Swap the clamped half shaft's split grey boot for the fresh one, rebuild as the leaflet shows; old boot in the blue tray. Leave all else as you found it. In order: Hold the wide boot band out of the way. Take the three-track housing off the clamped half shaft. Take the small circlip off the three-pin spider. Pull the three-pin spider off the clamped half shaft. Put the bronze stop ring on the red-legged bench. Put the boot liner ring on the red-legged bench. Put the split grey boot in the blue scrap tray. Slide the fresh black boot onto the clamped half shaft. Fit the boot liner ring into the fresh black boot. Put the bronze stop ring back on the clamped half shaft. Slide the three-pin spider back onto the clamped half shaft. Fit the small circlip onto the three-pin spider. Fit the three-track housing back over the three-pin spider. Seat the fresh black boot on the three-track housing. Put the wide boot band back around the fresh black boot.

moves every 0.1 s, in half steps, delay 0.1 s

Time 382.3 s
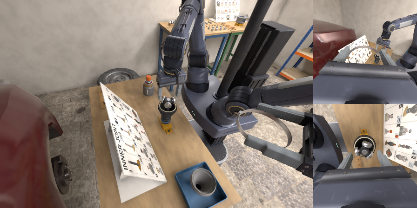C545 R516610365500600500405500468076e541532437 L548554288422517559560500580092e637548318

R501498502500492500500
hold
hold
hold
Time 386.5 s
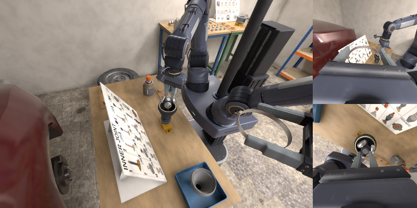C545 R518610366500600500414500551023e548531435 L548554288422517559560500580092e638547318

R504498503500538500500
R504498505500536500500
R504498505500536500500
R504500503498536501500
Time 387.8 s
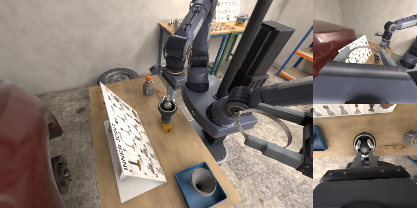C545 R519610367500600500458500591023e553530434 L548554288422517559560500580092e638547318

R501522502
R501516502
R501514502
R501516502
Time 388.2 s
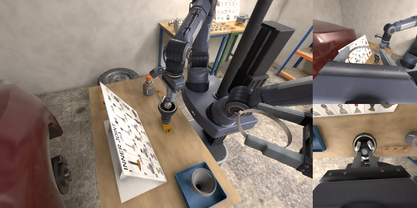C545 R519614366500600500458500591023e553530433 L548554288422517559560500580092e638547318

R501522502
R501524502
hold
hold
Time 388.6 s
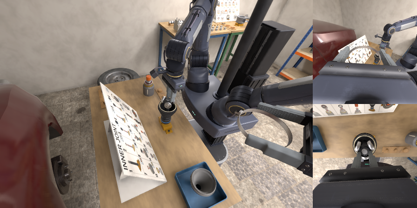C545 R519614366499600499458500591023e553530433 L548554288422517559560500580092e638547318

R501506502
R499488507
R491470527
R481458552
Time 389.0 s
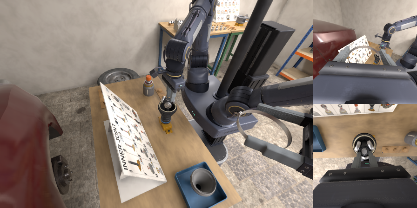C545 R519614367500600500458500591023e553530433 L548554288422517560560500580092e638548318

R470470577
R463490593500500500540
R460502600500502500540
R459508602500502500540
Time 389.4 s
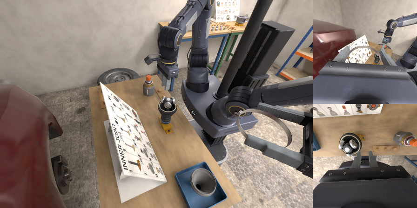C545 R512608383500600500458500591023e552527445 L548554288422517560560500580092e638547318

R460512600500504500540
R460518600500506500540
R461522599502508499540
R460526597503508501536
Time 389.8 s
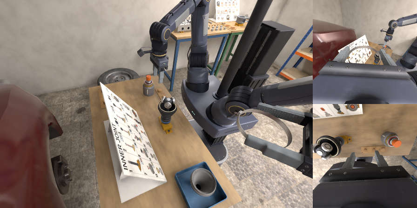C545 R503611404500600499461501592067e552527458 L548554288422517560560500580092e638547318

R461532594501506502500
R462538592
R466542585500502500500
R469544577
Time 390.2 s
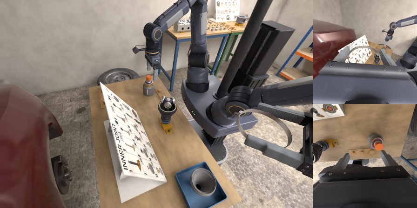C545 R495619423500600500464500593096e552527466 L548554288422517560560500580092e638548318

R477536558
R485524538
R494512519
hold
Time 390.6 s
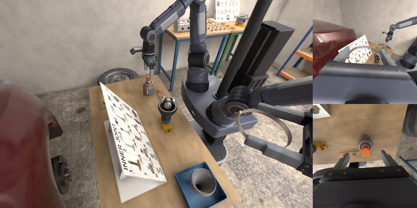C545 R491625433500600500464500593096e550528468 L548554288422518559560500580092e638548318

hold
hold
R501520502
R501542502
R501558502e477504467
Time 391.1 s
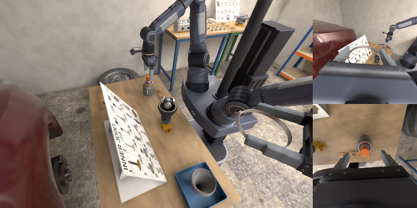C545 R491627433500600500464500593096e549528467 L548554288422517559560500580092e638547318

R501566502
R501568502
R501566502
R501552502
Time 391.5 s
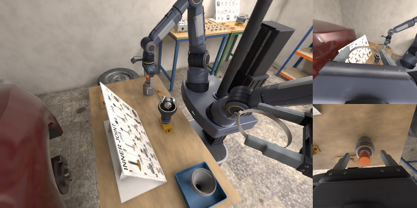C545 R491640433500600500464500593096e543529460 L548554288422518559560500580092e638548318

R501534502500500500469
R501518502
R501508502
R501502502
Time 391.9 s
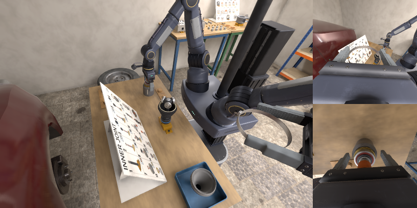C545 R491648433500600500464500593096e537531456 L548554288422518559560500580092e638548318

hold
hold
hold
hold
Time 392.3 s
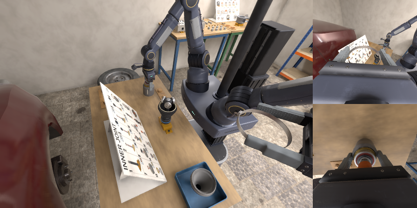C545 R491649433500600500464500593076e537532456 L548554288422517559560500580092e638548318

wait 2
R502480504
R502460504
R498426501
R501396497
R505380487
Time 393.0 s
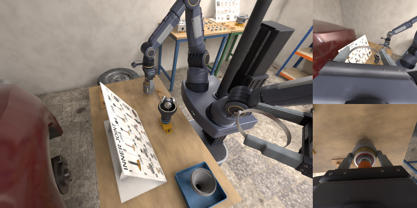C545 R491643434501600501465500593076e541530459 L547554288422518560560500580092e638548318

R510384475
R516396455498498501500
R523404438498496501500
R530414423498496501500
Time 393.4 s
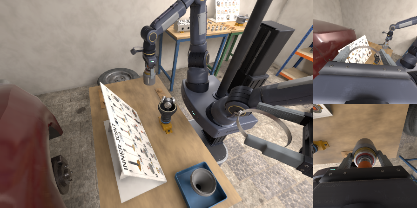C545 R492624430501600501465500594076e551527467 L548554288422517559560500580092e638548318

R532422420498496501500
R533426417498494501500
R534424415
R535430416500496500500
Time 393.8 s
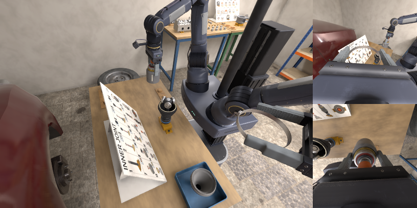C545 R499606413500600500461500592076e553527465 L548554288422518559560500580092e638548318

R534436415500496500500
R537450411e504500445
R540462403498498501500
R541476402
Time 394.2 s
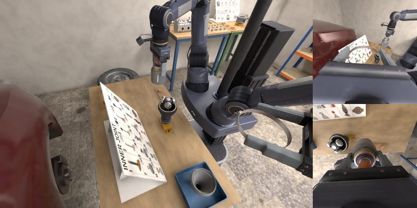C545 R506595394501600500459500591076e553527456 L548554288422518559560500580092e637548318

R541488402
R538494408
R535498416
R522508445
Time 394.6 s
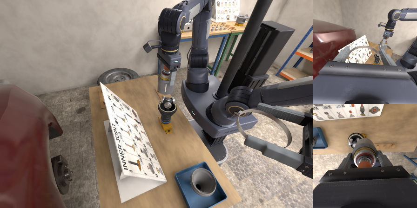C545 R513593376501600500458500591076e553528441 L548554288421518559560500580092e638548318

R510516475
R499510498
hold
hold
